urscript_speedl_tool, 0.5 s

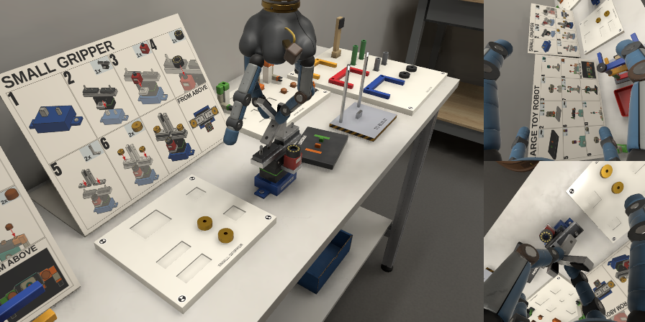R 53 367 667, -3 100 -4, -78 0 63, 10, tips 0 -15 178, 121 0 175, -2 15 179, -123 0 175. L -342 201 161, 9 50 86, 96 19 -21, 195, tips 0 110 179, 110 0 179, 0 -110 179, -110 0 179. Camera 1387, -1 58 81, 100 1 0

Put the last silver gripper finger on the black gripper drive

speedl(in_tool([-0.005, 0.002, 0.005, -0.03, 0.63, 0.04]), a=5) # right
rq_move(255) # right
set_thumb([0.000, 0.000, 0.000]) # right
set_index([0.000, 0.000, 0.000]) # right
set_middle([0.002, 0.000, 0.000]) # right
set_ring([0.000, 0.000, 0.000]) # right
speedl(in_tool([0.001, 0.000, 0.000, 0.00, 0.00, 0.00]), a=5) # left
rq_move(0) # left
set_thumb([0.000, 0.000, 0.000]) # left
set_index([0.000, 0.000, 0.000]) # left
set_middle([0.000, 0.000, 0.000]) # left
set_ring([0.000, 0.000, 0.000]) # left
